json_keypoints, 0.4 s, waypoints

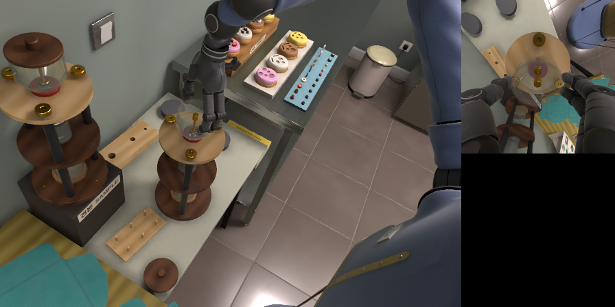R 696 1 1161, 3 10 -99, -94 35 1, 89, tips 0 -58 177, 15 53 178, -15 54 178. Camera 298 517 1816, 29 -56 -77, -75 -64 18
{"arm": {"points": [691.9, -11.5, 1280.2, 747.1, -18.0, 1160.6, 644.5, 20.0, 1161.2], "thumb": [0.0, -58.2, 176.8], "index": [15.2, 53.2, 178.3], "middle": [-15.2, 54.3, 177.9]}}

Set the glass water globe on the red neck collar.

{"arm": {"points": [691.4, -11.5, 1280.8, 750.1, -19.2, 1161.3, 640.7, 21.3, 1161.9], "thumb": [0.0, -62.4, 176.8], "index": [15.2, 57.3, 178.4], "middle": [-15.2, 58.4, 178.0]}}
